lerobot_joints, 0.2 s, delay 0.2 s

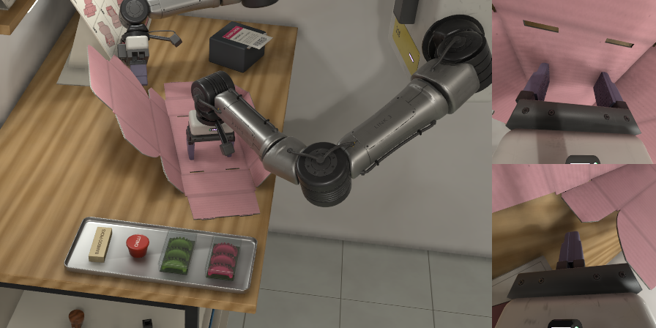R joints 76 16 -79 31 120 -78 1, 706 -135 48, -7 67 -74, -8 73 68, 0. L joints 61 30 -68 93 69 -91 -27, 546 115 17, 1 -14 -99, 99 10 0, 76. Torso joints 274. Base. Camera 665 1615 1123, -11 -79 -60, -99 10 5
{"right_j1.pos": 75.8, "right_j2.pos": 15.8, "right_j3.pos": -78.8, "right_j4.pos": 31.4, "right_j5.pos": 119.7, "right_j6.pos": -77.8, "right_j7.pos": 1.5, "right_grip.pos": 0, "left_j1.pos": 61.0, "left_j2.pos": 29.7, "left_j3.pos": -67.7, "left_j4.pos": 93.5, "left_j5.pos": 68.9, "left_j6.pos": -90.7, "left_j7.pos": -26.9, "left_grip.pos": 81, "t1.pos": 273.7, "forward.pos": 0.0, "left.pos": 0.0, "turn_left.pos": 0.0}

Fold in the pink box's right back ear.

{"right_j1.pos": 73.2, "right_j2.pos": 15.6, "right_j3.pos": -79.9, "right_j4.pos": 35.4, "right_j5.pos": 119.0, "right_j6.pos": -73.3, "right_j7.pos": 3.5, "right_grip.pos": 0, "left_j1.pos": 60.2, "left_j2.pos": 29.8, "left_j3.pos": -68.0, "left_j4.pos": 93.2, "left_j5.pos": 68.4, "left_j6.pos": -89.7, "left_j7.pos": -27.3, "left_grip.pos": 81, "t1.pos": 273.6, "forward.pos": 0.1, "left.pos": 0.0, "turn_left.pos": 0.0}
